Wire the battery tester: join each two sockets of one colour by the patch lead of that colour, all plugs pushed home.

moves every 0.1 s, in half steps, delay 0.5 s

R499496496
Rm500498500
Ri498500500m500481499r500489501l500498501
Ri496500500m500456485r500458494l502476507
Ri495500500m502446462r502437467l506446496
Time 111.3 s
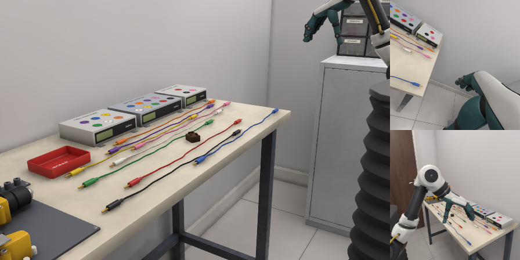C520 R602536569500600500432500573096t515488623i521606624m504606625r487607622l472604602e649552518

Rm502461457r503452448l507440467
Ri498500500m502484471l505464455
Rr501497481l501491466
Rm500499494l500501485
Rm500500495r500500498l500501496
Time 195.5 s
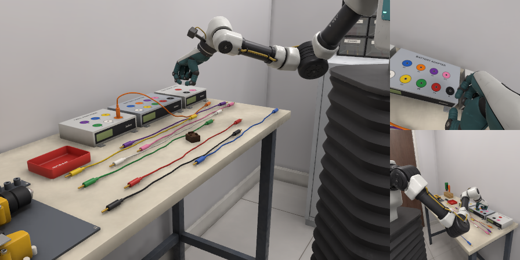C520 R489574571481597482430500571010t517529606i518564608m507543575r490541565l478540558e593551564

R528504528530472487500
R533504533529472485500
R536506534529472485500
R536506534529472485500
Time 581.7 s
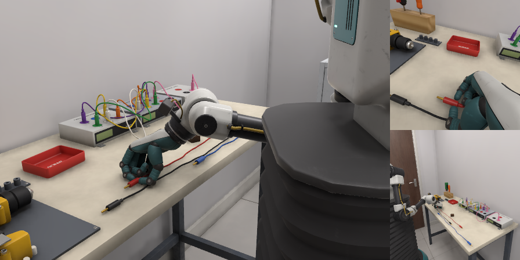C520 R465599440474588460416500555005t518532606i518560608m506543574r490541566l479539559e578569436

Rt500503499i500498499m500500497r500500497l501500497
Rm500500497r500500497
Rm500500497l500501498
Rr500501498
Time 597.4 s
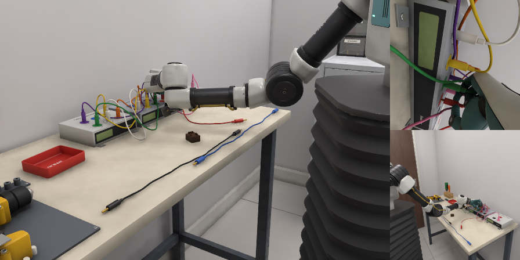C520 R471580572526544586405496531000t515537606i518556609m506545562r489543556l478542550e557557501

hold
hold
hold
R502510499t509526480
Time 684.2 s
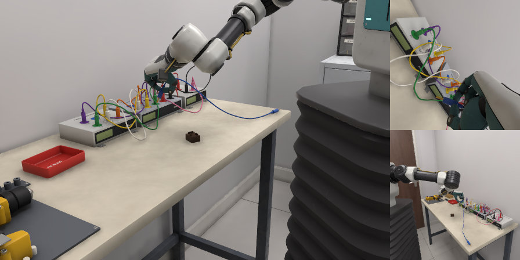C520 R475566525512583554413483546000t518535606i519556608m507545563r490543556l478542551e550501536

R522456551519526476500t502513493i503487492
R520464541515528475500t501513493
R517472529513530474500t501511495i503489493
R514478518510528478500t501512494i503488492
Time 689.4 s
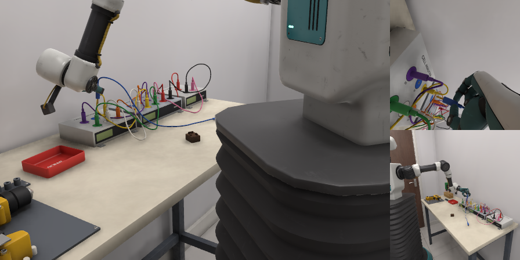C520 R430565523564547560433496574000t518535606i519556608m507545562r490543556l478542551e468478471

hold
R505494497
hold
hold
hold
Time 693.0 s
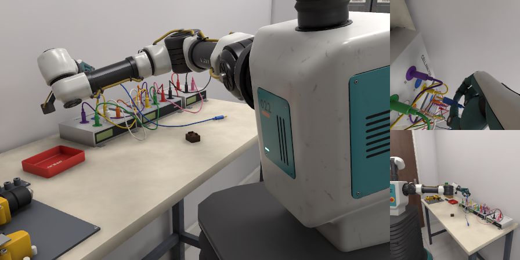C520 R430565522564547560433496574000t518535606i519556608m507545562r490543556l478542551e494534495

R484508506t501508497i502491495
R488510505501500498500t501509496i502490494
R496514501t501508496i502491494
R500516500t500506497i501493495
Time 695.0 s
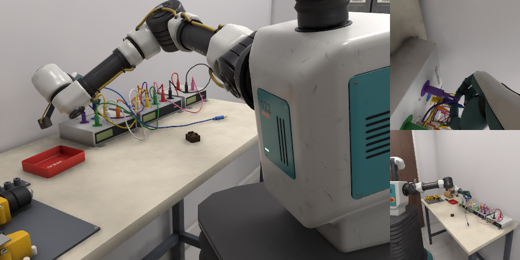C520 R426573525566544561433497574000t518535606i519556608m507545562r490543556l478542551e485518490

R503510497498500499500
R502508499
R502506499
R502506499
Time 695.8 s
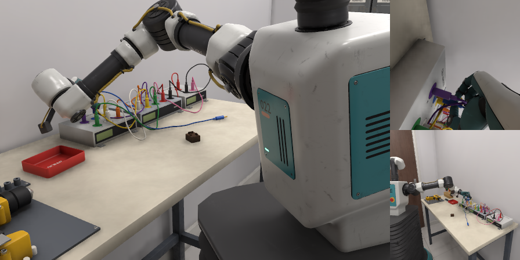C520 R426577524566544561433497574000t518535606i519556608m507545562r490543556l478542551e483517489

Rt501510495i502490495
Rt502512494i503488493
Rt503519489i504482488m500500501r500500501
Rt504526482i506475480
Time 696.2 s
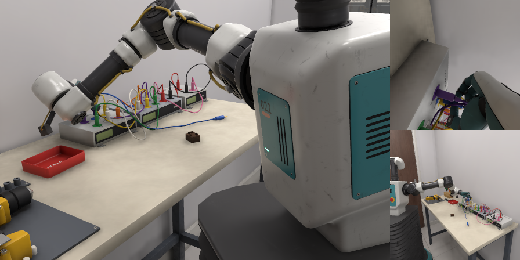C520 R426578524566544561433497574000t517535606i519556608m507545562r490543556l478542551e482516488

R504500499t504527481i506475479
R504504501t505527480i507474478
R504508501t505527480r500500499
R504510499
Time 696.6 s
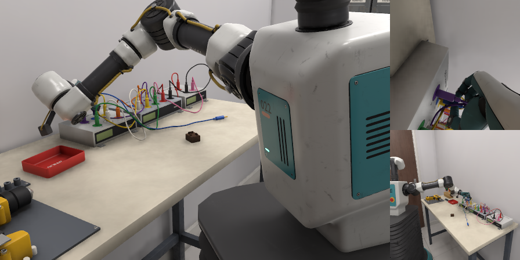C520 R426578524566545561433497574000t517535606i518556608m507545562r490543556l478542551e482516488

R504510499
R504514499498500499500
R504516501
R506518502
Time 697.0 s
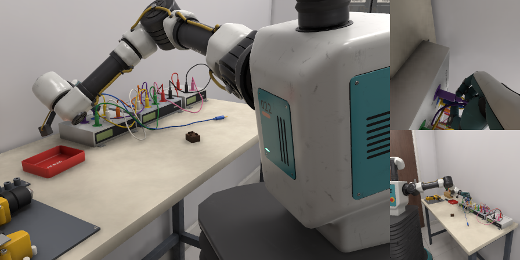C520 R426579524566545561433497574000t517536606i518556609m506545563r490543557l478542551e482516488

R506516502
R506514500
hold
hold
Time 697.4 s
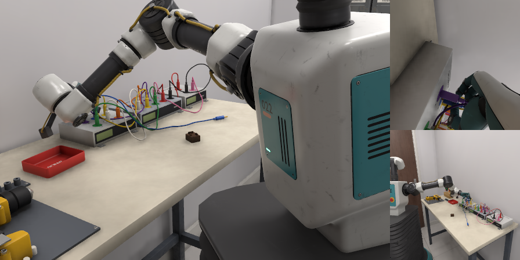C520 R426580524566545561433497574000t517536606i518556609m506545563r490543556l478542551e481516487

R504506501501500498500t505525482i506475480r500500501
R504502501t503513492i503487490m500500502r500498503l500500502
R504498501502500499500t501499498i500502497m500499506r500499505l501497505
R502496501t501493501i499508499m500499506r500499505l501497507
R501490498t501492502i499509500m500499506
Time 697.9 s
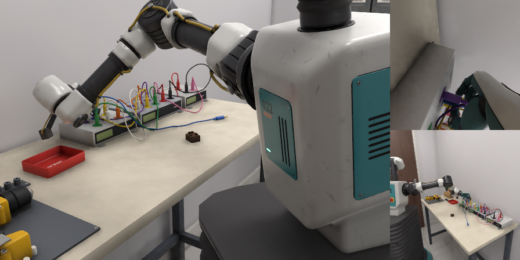C520 R426581524565545561433497574000t516537606i518556609m506545563r490543556l478542551e480516487

R500486494t501493502m500500505r500500502l500500504
R498482491t500498500m500500505r500500502l500500502
R496480491t500501499i500499500m500500508r500500502
R496478491i500499500m500500506r500500502
R494476490m500500502
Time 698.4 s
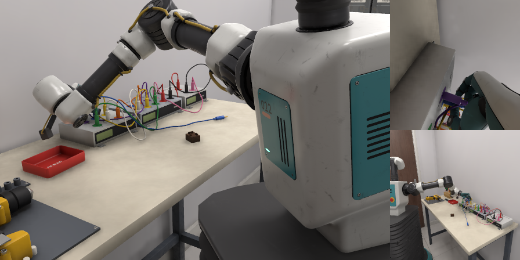C520 R426581524566545561433497574003t517534605i518559607m506544568r490541561l479539556e481516487

R494472490m500500498r500499501
R494468492r500499501
R496468493m500500498
R496472493
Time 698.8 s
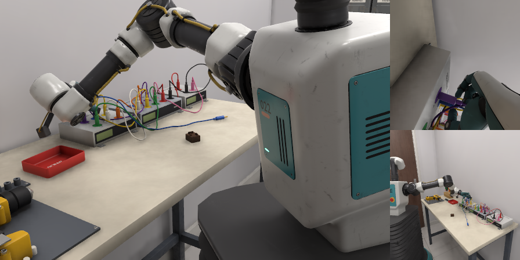C520 R425579523566544561433497574012t518528607i518565608m506544575r490541564l478539560e480515486

R500480494
hold
hold
hold
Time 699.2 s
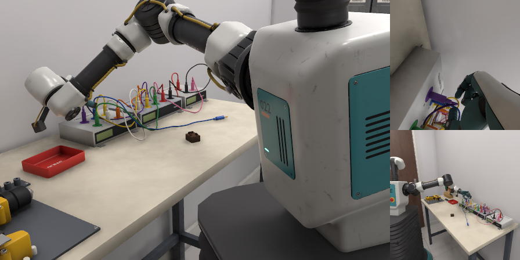C520 R423574522566544561433497574010t518529606i518565608m506544576r490541566l478539560e479512485

hold
hold
R502492499
R502482499e497482495
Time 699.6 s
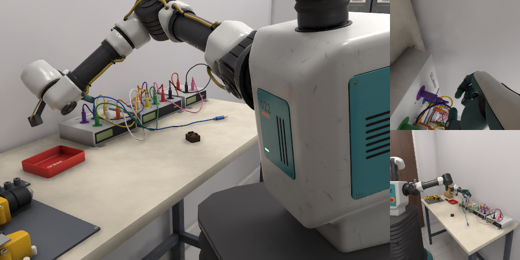C520 R422571521566544561433497574010t518529606i518565608m506544575r490540566l478539560e479511485

R504466499e496464491
R504452499499500502500e495444488
R504442499e495438486
R504436499e497436487
R504444499e495440486
R502450499e491442485
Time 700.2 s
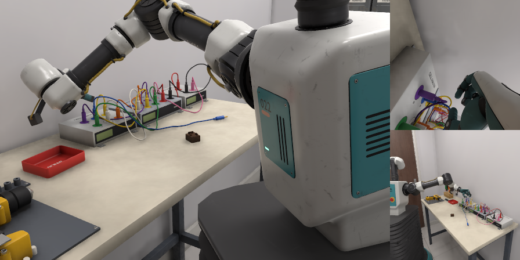C520 R422569521566544561433497574010t518529606i518565608m506544575r490540566l478539560e479510485

R502454499e491444485
R502448499e493444486
R502450499e493446488
R502450499e493448486
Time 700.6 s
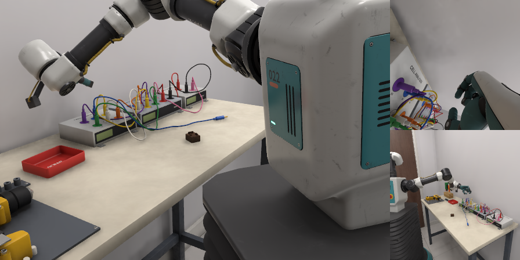C520 R423558521566545561433497574010t518529606i518565608m506544575r490540566l478539560e479498483

R503452497e495450488
R502452499e495452488
R502454499e493452488
R502452499e495452488
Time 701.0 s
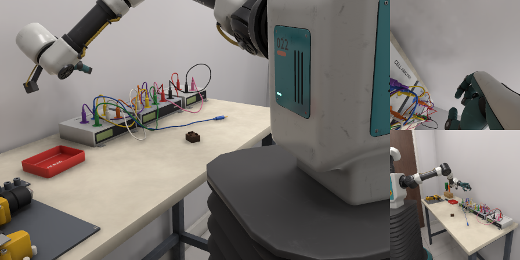C520 R423549521566545561433497574010t518529606i518565608m506544575r490540566l478539560e479487480

R503452497e493452488
R503460497e491456487
R502474499e490470489
R502488499501500498500
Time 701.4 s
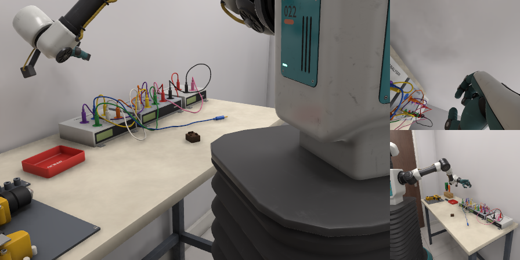C520 R422540521566545561433497574010t518529606i518565608m506544575r490540566l478539560e478476478

hold
hold
hold
hold
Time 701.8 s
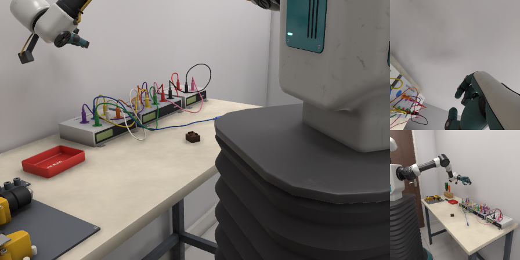C520 R422532521566545561433497574010t518529606i518565608m506544575r490540566l478539560e477466476

hold
hold
R505494503499500502500
R510492509
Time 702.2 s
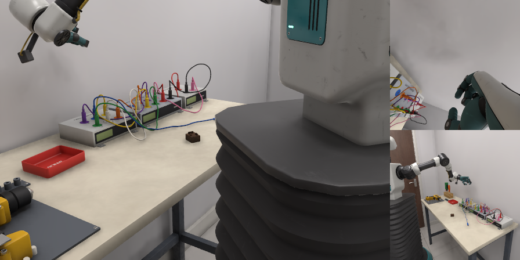C520 R422532521566544561433498574010t518529606i518565608m506544575r490540566l478539560e476464475

R514492516499500504500
R517490521497500505500
R522492527495502505500
R525494529494502507500
R527498530494502507500
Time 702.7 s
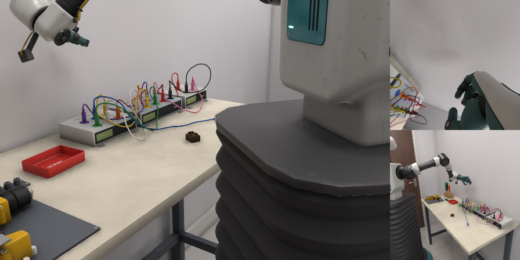C520 R423532521566544561433497574010t518529606i518565608m506544575r490540566l478539560e476464475

R530502529494500509500
R529508524492500508500
R528516518491500510500
R526520511491500512500
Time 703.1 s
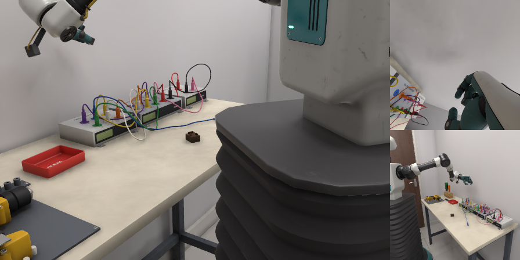C520 R426531526565548559434498575010t518529606i518565608m506544575r490540566l478539560e481466481

R522526502490498514500
R516530494488498513500
R508534484488498513500
R503534474488498515500
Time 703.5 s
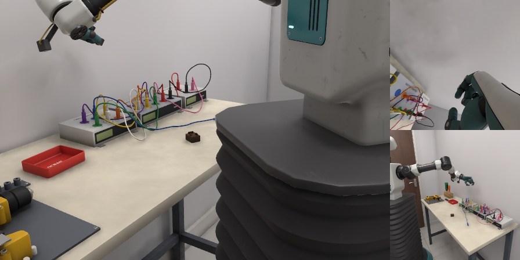C520 R430533532562555556434498575010t518529606i518565608m506544575r490540566l478539560e491473490

R495532464488496515500e522600495
R491530454488496515500e509598488
R486524451490496516500
R483522448490498516500
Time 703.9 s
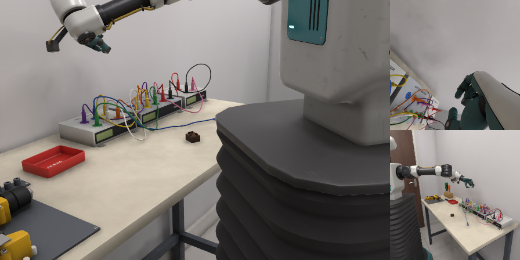C520 R434540532556564552434498575010t518529606i518565608m506544575r490540566l478539560e502489497

R479516445490498514500
R479512445491498512500
R480506449493498513500
R483502456495498511500
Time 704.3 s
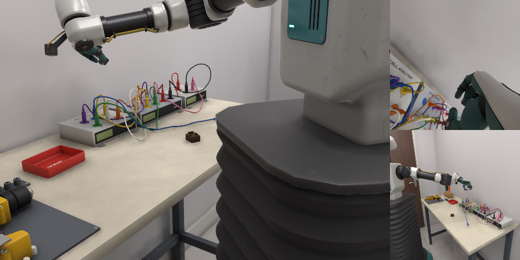C520 R432547525548574547432497574010t518529606i518565608m506544575r490540566l478539560e506507497

R486498461496498509500
R487498470496498507500
R493496480
R497498489498500501500
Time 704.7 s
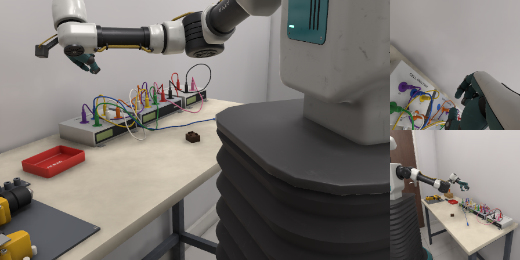C520 R427551514540581543432495573010t518529606i518565608m506544575r490540566l478539560e504523491

hold
hold
R502496499
hold
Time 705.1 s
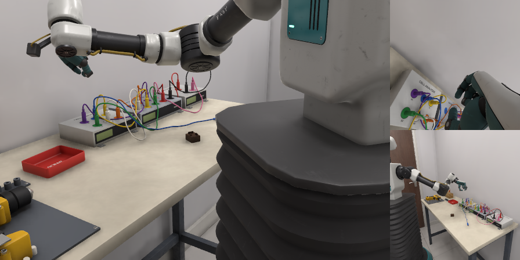C520 R424551507534585541431493572010t518529606i518565608m506544575r490540566l478539560e501531485

R503496497
R511502499500502500500
R521506499501504498500
R531510502501506496500
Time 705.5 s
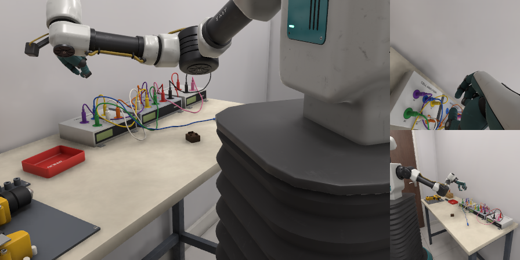C520 R424552507534585540431494572010t518529606i518565608m506544575r490540566l478539560e501532484

R533514499501506496500
R531512500501506496500
R523508500501506498500
R515504500
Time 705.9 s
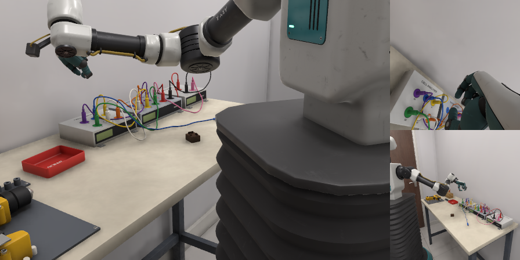C520 R425552507534585540432494573010t518529606i518565608m506544575r490540566l478539560e501531485

hold
hold
hold
hold
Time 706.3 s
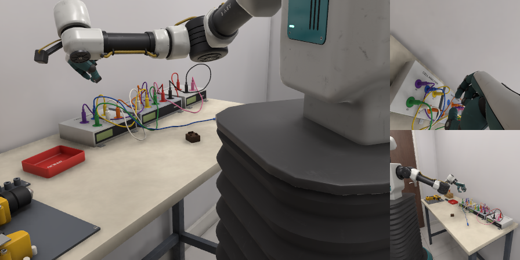C520 R431555507538584539435495575010t518529606i518565608m506544575r490540566l478539560e506526490

hold
R499498498
hold
hold
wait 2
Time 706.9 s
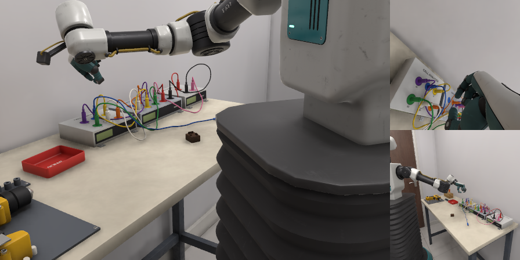C520 R432556507539584538435495576010t518529606i518565608m506544575r490540566l478539560e507523492

B498499500
B493498500
B485495500
B477492500
B469489500
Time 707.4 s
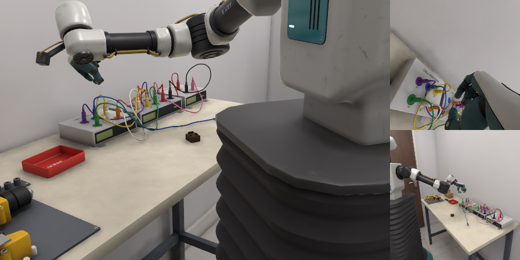C520 R432556507539584538435495576010t518529606i518565608m506544575r490540566l478539560e507524491

B463487500
B457486500
B453484500
B450483500
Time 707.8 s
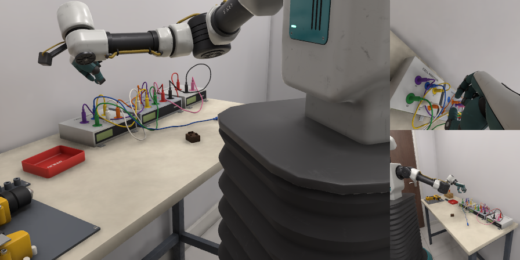C520 R433556508539584538435495576010t518529606i518565608m506544575r490540566l478539560e509524493

B448482499
B448483499
B449483500
B451483500
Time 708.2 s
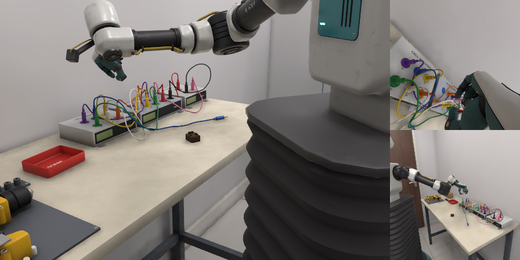C520 R447556519539584538435495576010t518529606i518565608m506544575r490540566l478539560e523524503

B454484500
B457485500
B464488500
B470490500
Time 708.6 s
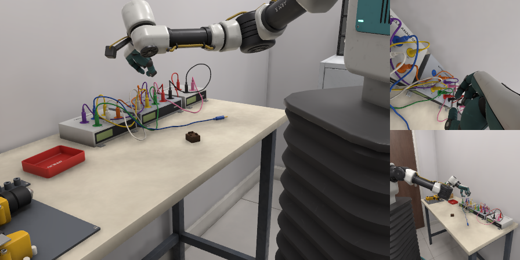C520 R466556532539584538436495576010t518529606i518565608m506544575r490540566l478539560e542524516

B477492500
B485495500
hold
hold
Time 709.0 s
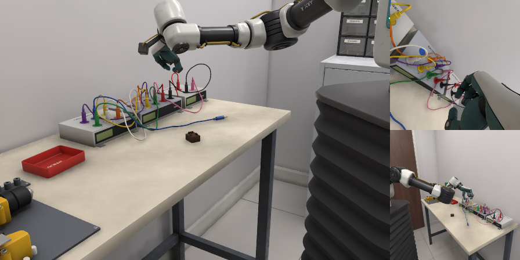C520 R484556545539584538436495576010t518529606i518565608m506544575r490540566l478539560e559524529

hold
hold
hold
hold
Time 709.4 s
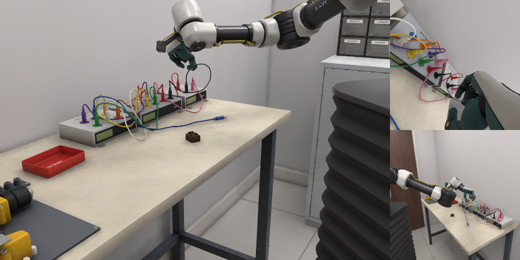C520 R493556551538584538436495576010t518529606i518565608m506544575r490540566l478539560e568525535

hold
hold
hold
R511508499501504498500
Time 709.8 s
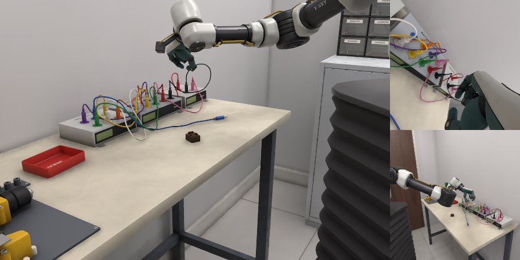C520 R492556551539584538436495576010t518529606i518565608m506544575r490540566l478539560e568524535

R521522499501508496500
R535538501502510494500
R545550502502510494500
R553560502499510496500
